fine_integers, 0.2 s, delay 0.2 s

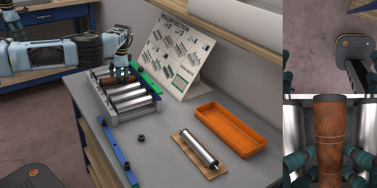R 544 -219 872, -12 5 -99, 34 94 1, 30, tips 18 -23 130, 19 24 131, -19 24 131, -19 -23 131. L 330 290 993, 0 0 -100, 0 -100 0, 112, tips 19 66 131, 19 -66 131, -19 -66 131, -19 66 131. Base. Camera -51 -958 1482, 57 57 -59, 70 -71 0
54364,-21940,87174,-5122,-29723,-485,3019,1822,-2270,13006,1857,2369,13067,-1857,2356,13078,-1857,-2299,13063,32963,29035,99326,-31407,0,33,11170,1855,6611,13104,1857,-6611,13102,-1857,-6611,13102,-1857,6614,13101,0,0,0

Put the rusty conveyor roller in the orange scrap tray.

52910,-21410,88358,-4948,-29301,-528,1575,1829,907,11382,1857,-2280,9996,-1857,-2279,10006,-1857,2273,10074,32914,29077,99320,-31410,0,15,11170,1855,6611,13104,1857,-6611,13102,-1857,-6611,13102,-1857,6615,13101,20,5,6
